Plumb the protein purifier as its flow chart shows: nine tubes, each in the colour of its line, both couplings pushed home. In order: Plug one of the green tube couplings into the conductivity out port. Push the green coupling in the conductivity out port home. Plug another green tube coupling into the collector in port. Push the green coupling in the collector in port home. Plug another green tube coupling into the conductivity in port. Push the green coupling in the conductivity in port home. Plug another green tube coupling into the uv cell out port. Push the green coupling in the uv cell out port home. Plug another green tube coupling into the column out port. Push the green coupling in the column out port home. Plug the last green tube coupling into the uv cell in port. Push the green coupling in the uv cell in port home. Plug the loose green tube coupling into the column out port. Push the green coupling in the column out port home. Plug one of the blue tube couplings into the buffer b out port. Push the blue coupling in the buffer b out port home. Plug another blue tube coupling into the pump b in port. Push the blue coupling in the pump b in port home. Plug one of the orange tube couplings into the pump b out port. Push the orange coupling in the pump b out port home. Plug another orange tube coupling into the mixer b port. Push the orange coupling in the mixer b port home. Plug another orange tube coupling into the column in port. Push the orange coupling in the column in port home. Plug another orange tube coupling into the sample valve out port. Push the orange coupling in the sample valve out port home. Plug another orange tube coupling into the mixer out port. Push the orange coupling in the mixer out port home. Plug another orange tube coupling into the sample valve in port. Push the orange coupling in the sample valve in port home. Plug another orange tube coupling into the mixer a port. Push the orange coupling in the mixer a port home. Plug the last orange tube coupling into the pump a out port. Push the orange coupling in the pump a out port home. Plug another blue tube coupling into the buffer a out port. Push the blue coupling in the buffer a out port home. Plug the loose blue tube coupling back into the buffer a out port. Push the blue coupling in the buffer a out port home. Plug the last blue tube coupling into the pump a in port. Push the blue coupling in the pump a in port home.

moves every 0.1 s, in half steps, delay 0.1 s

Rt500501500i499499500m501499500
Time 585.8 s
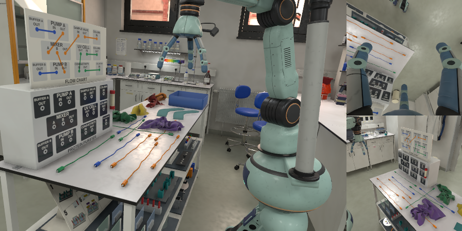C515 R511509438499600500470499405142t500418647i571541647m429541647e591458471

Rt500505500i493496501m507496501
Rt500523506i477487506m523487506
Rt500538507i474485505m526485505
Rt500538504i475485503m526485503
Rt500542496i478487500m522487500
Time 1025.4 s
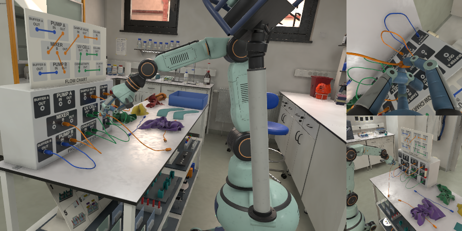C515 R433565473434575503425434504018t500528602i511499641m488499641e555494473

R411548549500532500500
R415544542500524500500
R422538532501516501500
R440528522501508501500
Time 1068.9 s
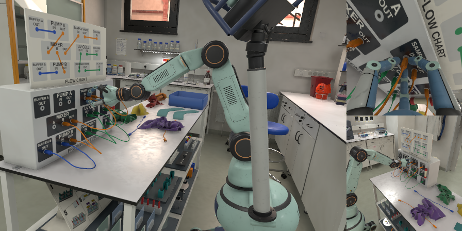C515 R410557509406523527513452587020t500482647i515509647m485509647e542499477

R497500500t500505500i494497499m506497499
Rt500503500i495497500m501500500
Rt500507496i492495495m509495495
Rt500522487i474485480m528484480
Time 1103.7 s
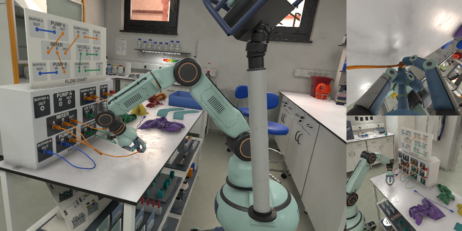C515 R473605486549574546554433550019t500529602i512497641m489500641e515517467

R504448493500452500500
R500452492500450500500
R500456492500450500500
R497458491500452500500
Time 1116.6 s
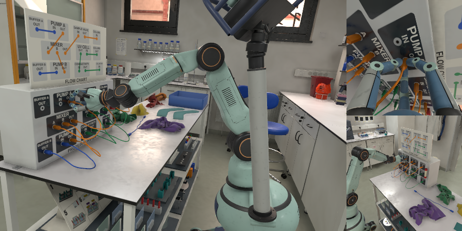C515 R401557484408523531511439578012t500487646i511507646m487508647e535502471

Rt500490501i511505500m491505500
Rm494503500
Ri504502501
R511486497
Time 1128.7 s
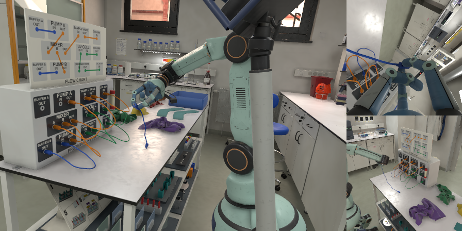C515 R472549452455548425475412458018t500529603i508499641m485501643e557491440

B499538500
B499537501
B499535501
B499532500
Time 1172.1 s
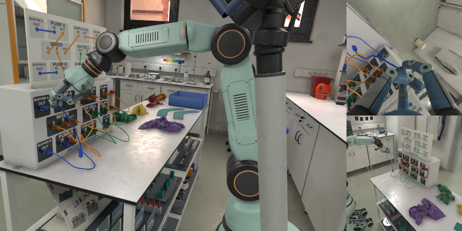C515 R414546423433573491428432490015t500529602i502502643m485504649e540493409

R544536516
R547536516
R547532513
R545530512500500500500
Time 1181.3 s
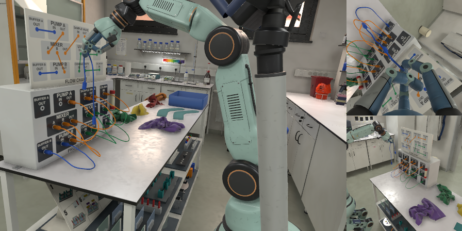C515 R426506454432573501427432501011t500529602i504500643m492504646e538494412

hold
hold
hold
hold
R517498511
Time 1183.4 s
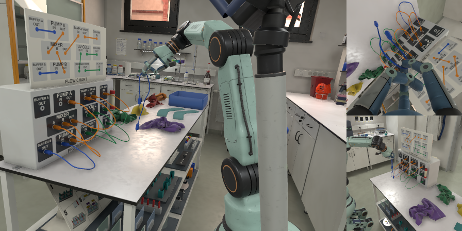C515 R474524499431573494428431493011t500528602i505500644m494503645e541495422

R548538568500492500500
R548540568500492500500
R546542570501492499500
R543546567501492499500
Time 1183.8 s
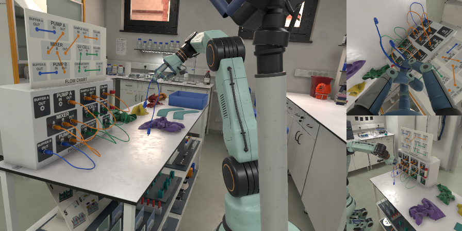C515 R484532514432573489428431489011t500529602i505500644m494503645e542499437

R543554561500490500500
R537568543500488500500
R525576520500488500500
R507578484500488500500t500500501
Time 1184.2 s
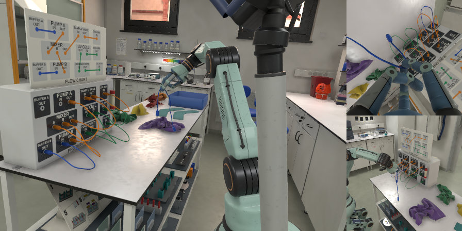C515 R493544527433573484429431483011t500529602i505500644m494503645e544506451

R492572455500486500500
R478558435501484499500
R471550428501482499500
R466542426501480499500t500500499
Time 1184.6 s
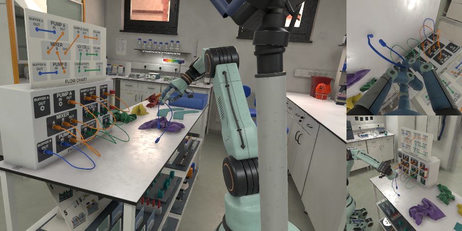C515 R492560519435573477432431476011t500528603i505501644m493503645e542504448

R466538423499480499500
R465536422499480499500
R465538425500480500500
R465542425500478500500t500500501
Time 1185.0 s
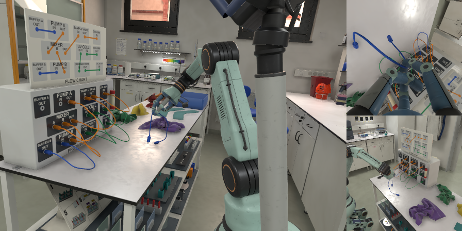C515 R485568503439573468436431466011t500529602i505501644m494502645e539501440

R466544426500478500500
R474550431500478500500
R479560433500476500500
R492566441499476499500
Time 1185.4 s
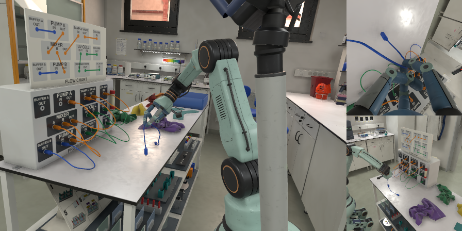C515 R478580485446573458443431455011t500529603i506501644m493502645e535500435

R503572449499476499500t500500499
R516576453500474500500
R521576459501474499500
R523572466501476499500
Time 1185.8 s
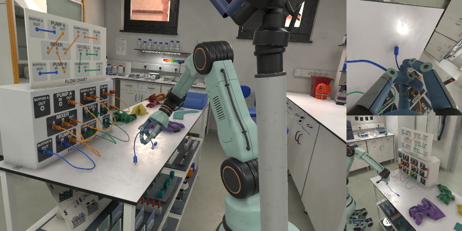C515 R479594475453573450451431446011t500529602i506501644m493502645e532502438

R521566473500478500500
R514552480500482500500
R509538486500486500500
R504520493
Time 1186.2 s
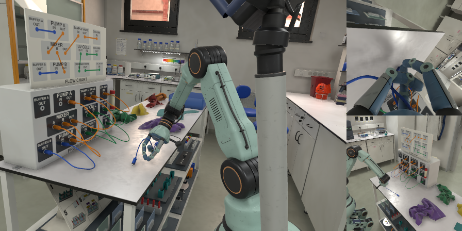C515 R483608468462573443461431439011t500529602i506501644m493502645e529506443

R501506499
hold
hold
hold
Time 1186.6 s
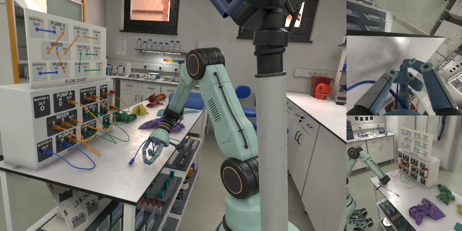C515 R484611467464573442463431438011t500528602i506501644m493502645e528507444

hold
hold
hold
hold
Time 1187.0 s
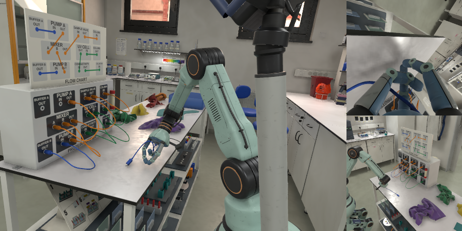C515 R484611467464573442463432437011t500529602i506501644m493502645e528507444

hold
hold
hold
hold
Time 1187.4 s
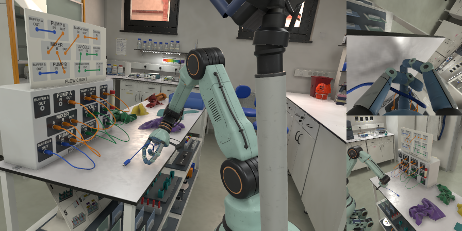C515 R484611468464573442462432438011t500528602i506501644m493502645e528507444

hold
hold
hold
hold
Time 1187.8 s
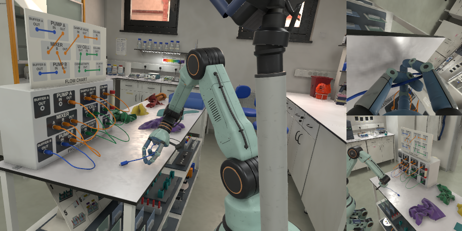C515 R484611468464573442462432438011t500529602i506501644m493502645e528507444

hold
Ri511509502m489508501
Ri510508501m490507500
Ri512508501m488508501
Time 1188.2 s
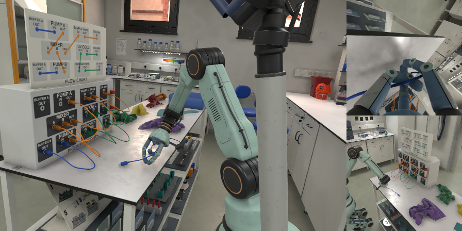C515 R484611467464573442462432438018t500529602i510505645m489506645e528507444

Ri514508501m486508501
Ri515509501m485509501
Ri516509501m484509501
Ri512507500
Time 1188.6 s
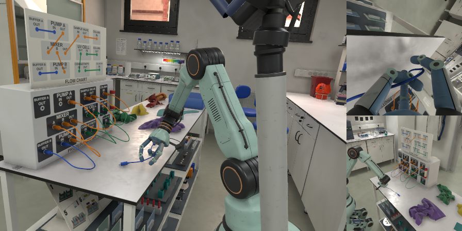C515 R484611468464573442462432438040t500528602i524513646m475514646e528507444

hold
hold
hold
hold
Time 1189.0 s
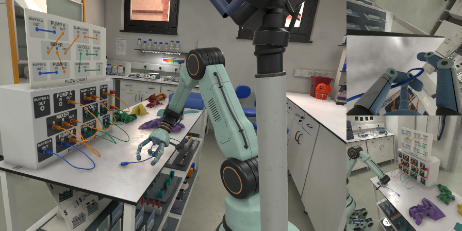C515 R484611468464573442462432438057t500529602i535520646m465520647e528507444

hold
hold
hold
hold
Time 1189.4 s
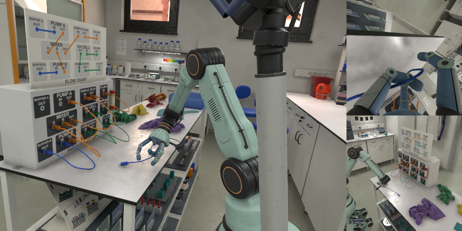C515 R484611467464573442462432438057t500529602i535520646m465520647e528507444

hold
hold
hold
hold
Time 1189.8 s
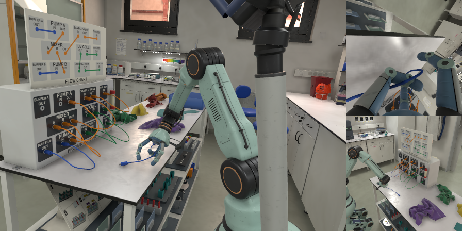C515 R484611468464573442462432438057t500529602i535520646m465520647e528507444

hold
hold
hold
hold
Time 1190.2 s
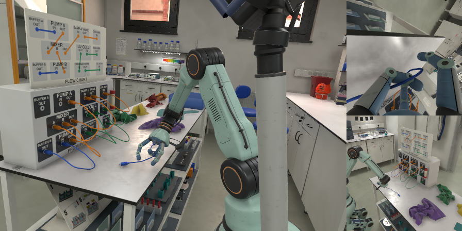C515 R484611468464573442462432438057t500529602i535520646m465520647e528507444

hold
hold
hold
hold
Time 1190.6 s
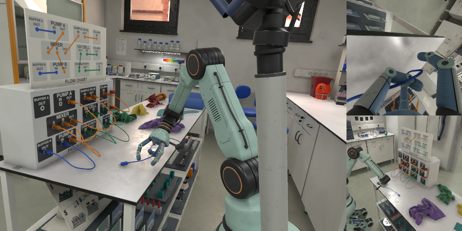C515 R484611467464573442462432438057t500528602i535520646m465520647e528507444

hold
hold
hold
hold
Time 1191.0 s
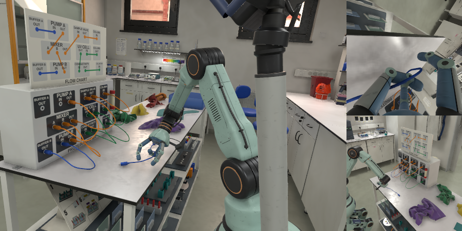C515 R484611468464573442462432438057t500529602i535520646m465520647e528507444

hold
hold
hold
hold
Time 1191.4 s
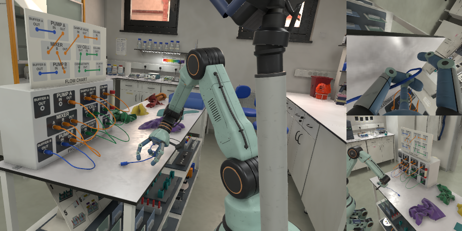C515 R484611468464573442462432438057t500528602i535520646m465520647e528507444

hold
hold
R500496503513498490500
R501492507526498483500
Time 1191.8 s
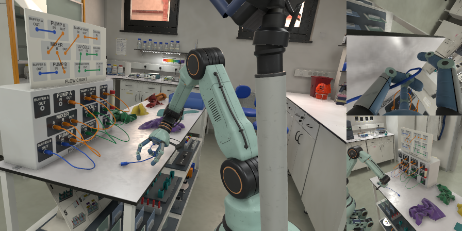C515 R484611467464573442462432438057t500529602i535520646m465520647e528507444

R500488508531498480500
R500488508531500480500
R500488508531500480500
R501490507531500480500
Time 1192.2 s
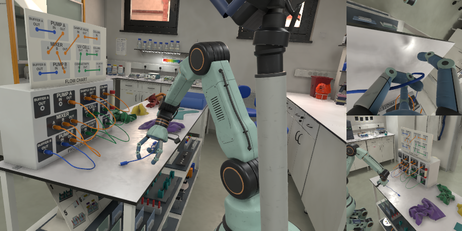C515 R484609470475587458455451425057t500528602i535520646m465520647e530502434

R500490508533498482500
R499490507530498482500
R499494504518500487500
hold
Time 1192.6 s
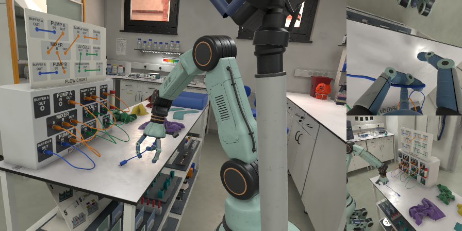C515 R484607472488597479450476416057t500529602i535520646m465520647e532498425

R501500501
hold
Rt500496511i495497501m504498500
Rt500483529
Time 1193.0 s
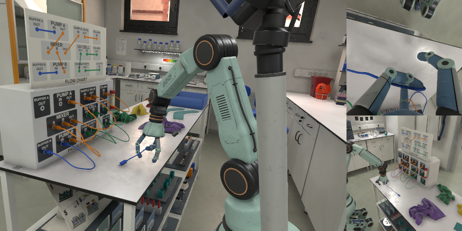C515 R484607472490598482450480416057t500529602i536520646m465520647e532498424

Rt500473535i496498500m504498500
Rt500476523
Rt500474515
Rt500474510
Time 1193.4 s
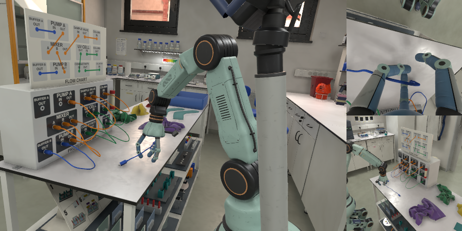C515 R484607472490598482450480416033t500502638i531518646m469518647e532498424

Rt500473507
Rt500475503
Rt500475501
Rt500478500
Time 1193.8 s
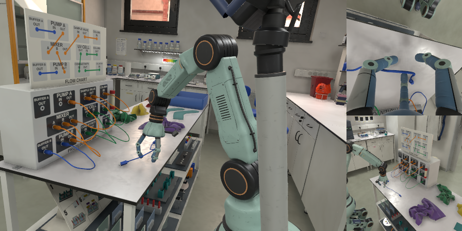C515 R484607472490598482450480416050t500472647i531518646m469518647e532498424

hold
hold
hold
Rt500499500
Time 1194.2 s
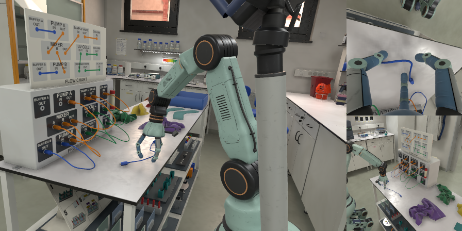C515 R484607472490598482450480416064t500451647i531518646m469518647e532498424

hold
hold
hold
hold
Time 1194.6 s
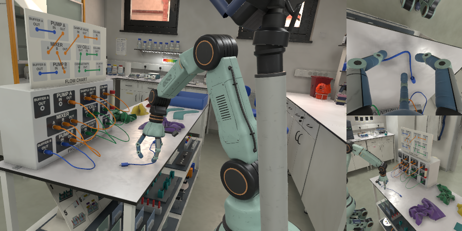C515 R484607472490598482450480416065t500450647i531518646m469518647e532498424

R497496500
R486476494
R475458489499504501500
R465460484489520508500
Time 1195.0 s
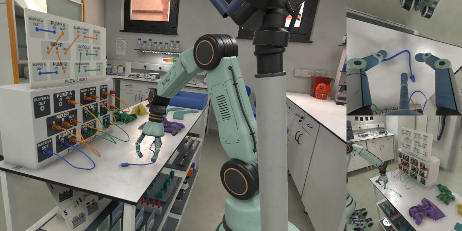C515 R483605472490598482450480416065t500450647i531518646m469518647e532498424

R458478483477538517500
R459490484473546524500
R466498486476546527500
R469502486479548530500
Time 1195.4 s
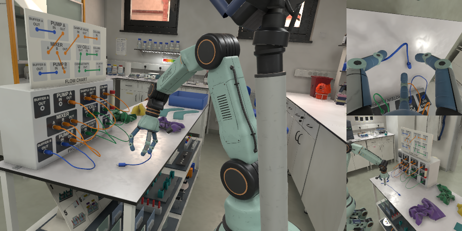C515 R475599468475593474435463433065t500450647i531518646m469518647e533497423

R470508484480548531500
R470512484483544528500
R472516486487540527500
R479520490491528520500
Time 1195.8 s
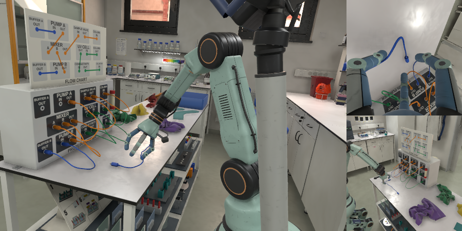C515 R466600464444579475428439468065t500450647i531518646m469518647e535496422

R487522493496518513500
R494516497
R499506499500502503500
hold
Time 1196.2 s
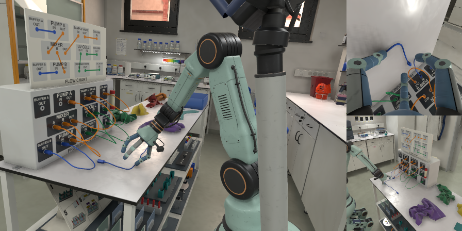C515 R463604463435573479430432477065t500450647i531518646m469518647e534497423

Rt500499500
hold
Rt500498500
Rt500510500i492495500m508495500
Rt500523500
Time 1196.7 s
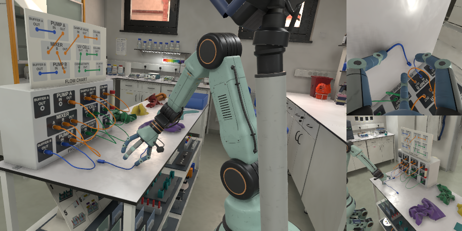C515 R463604463435573479431432477064t500450647i530518646m469518647e534497423

hold
hold
hold
hold
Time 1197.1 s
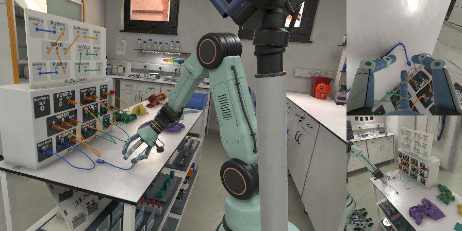C515 R463604463435573479431432477038t500472647i523513646m477513647e534497423

hold
hold
hold
hold
